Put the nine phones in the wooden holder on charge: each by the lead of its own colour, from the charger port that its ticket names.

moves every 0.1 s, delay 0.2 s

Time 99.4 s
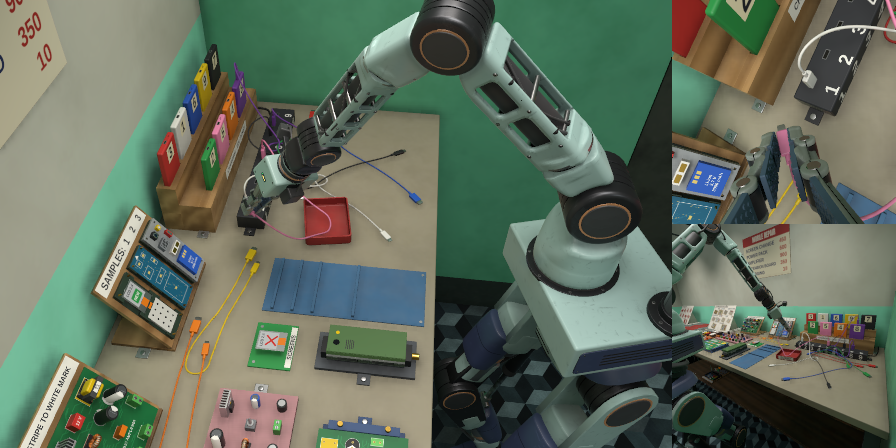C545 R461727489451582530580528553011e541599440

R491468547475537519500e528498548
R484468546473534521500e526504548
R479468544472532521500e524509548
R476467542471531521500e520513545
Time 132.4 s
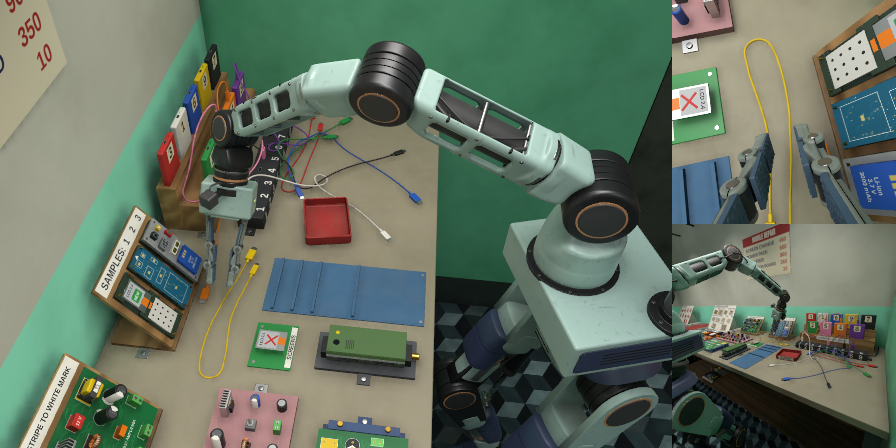C545 R448737453486588454401489510025e521627446

R493520505491511500500
R497521502496505500500e495518506
R499514500
hold
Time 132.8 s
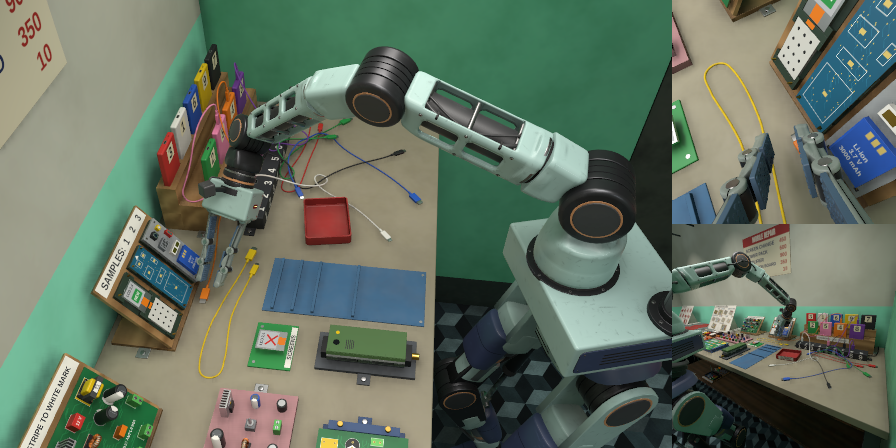C545 R442742458471576442408495540025e520636458

hold
R501500500500500500500
R501501500
R500503500
R499505499
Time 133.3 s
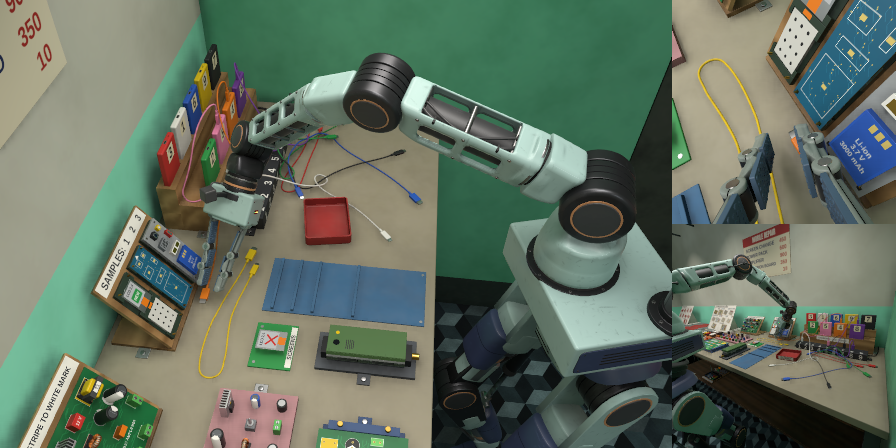C545 R442746458470575442409495541025e519639458

R499506499
R499505499
R499505500
R499506500
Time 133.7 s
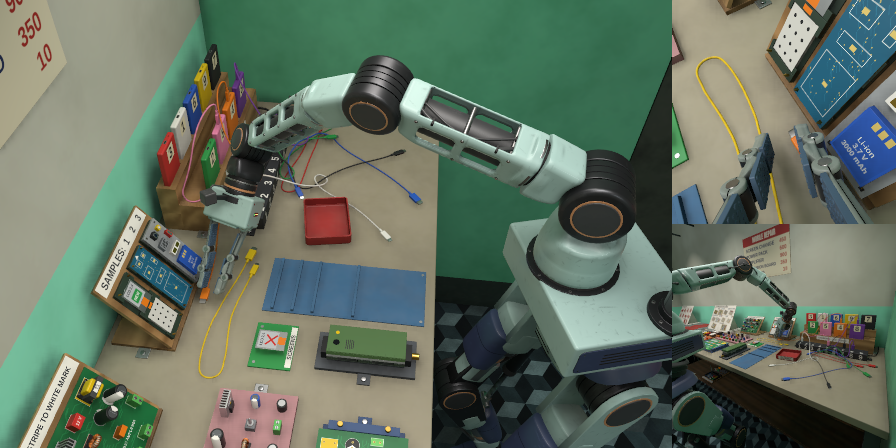C545 R442748458470575442409495541025e519640458

R500506500
R500506500
R500506500
R500505500
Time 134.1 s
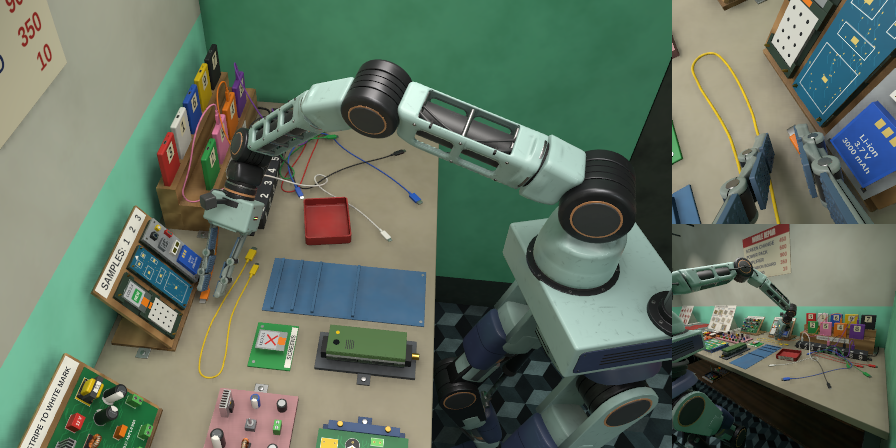C545 R441750458470575442409495541025e518642459

R500500500
hold
R500500500500500500497
hold
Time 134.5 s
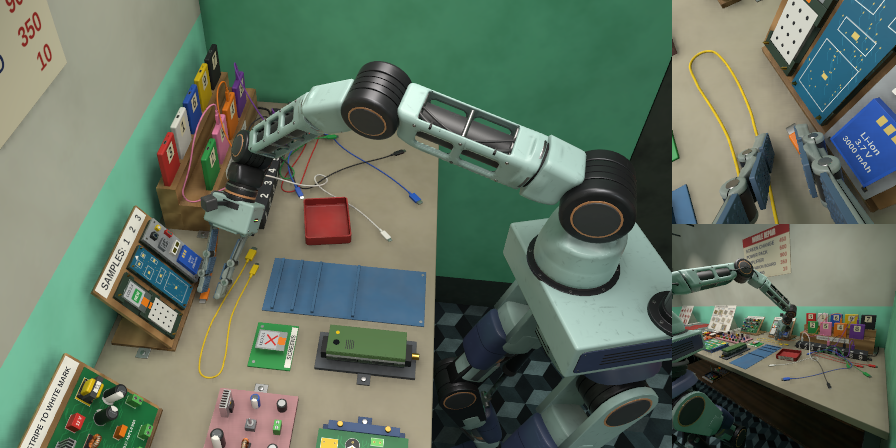C545 R441751458469575442409495541025e518643459

hold
hold
R500501500500500499500
R501502500
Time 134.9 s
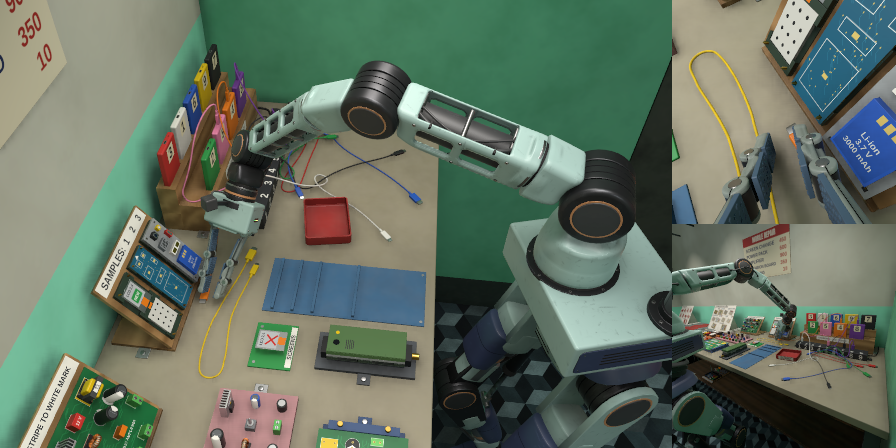C545 R441751458469575442409495541022e518643459

R504502504
R507502508
R509502512
R509502513
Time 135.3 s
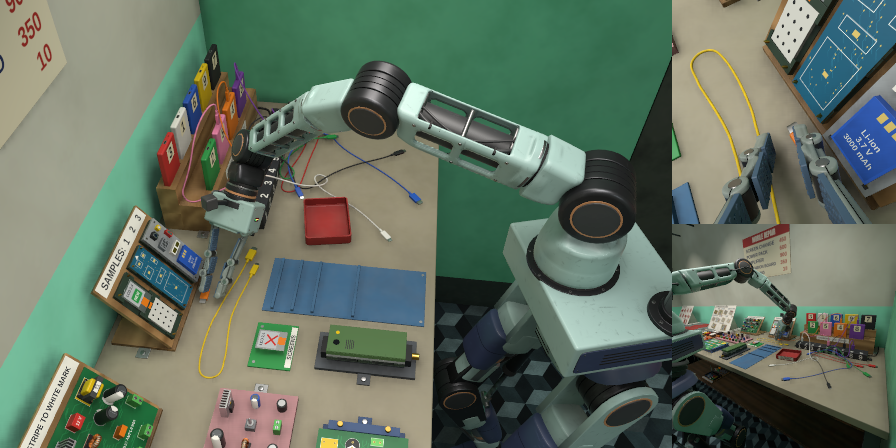C545 R442751458470575441409495541022e518643459

R509501512
R509502512
R508500511
R508499510500500500504
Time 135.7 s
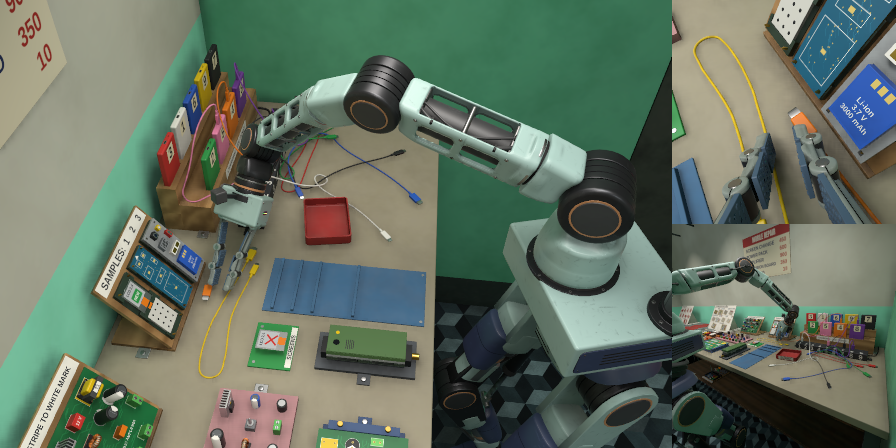C545 R446751463470575442409495541022e519642462

R504497506
R500494502500499500505
R495494502500494498500
R492496504500489497500
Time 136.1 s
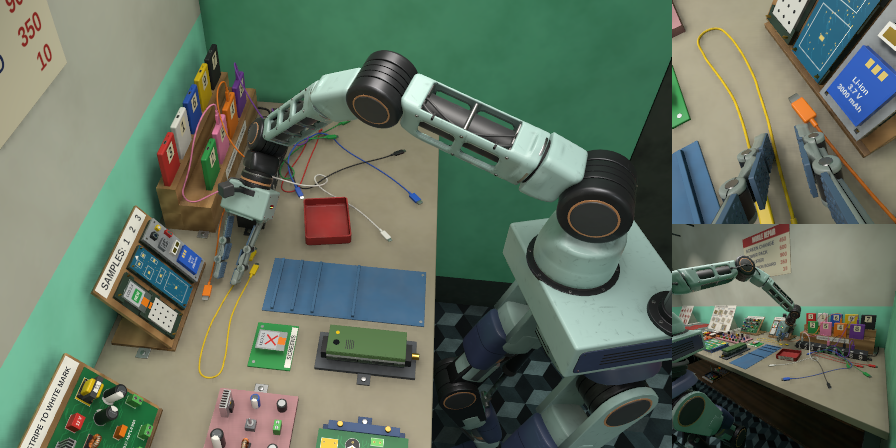C545 R448750467470575441409495541027e521641464

R490499506500486496500
R491499505500487497500
R495499502500492498500
R498499500500498500503
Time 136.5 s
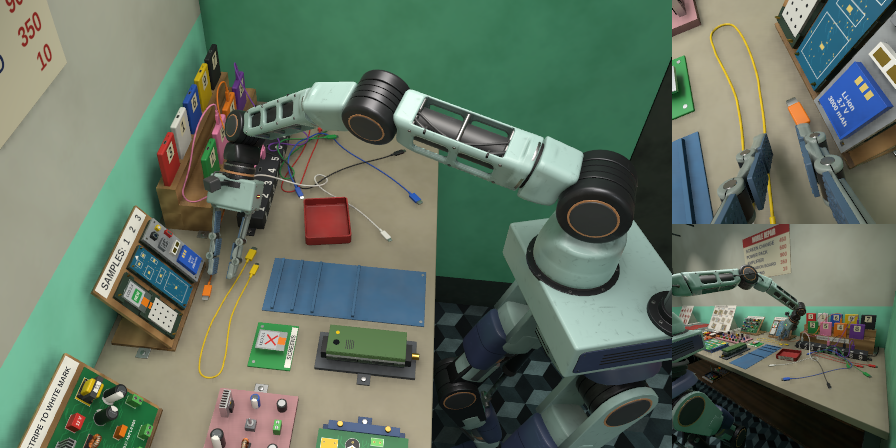C545 R445749469483576438403500526028e519651466

R500499500500500501503
R500500500500500500503
hold
hold
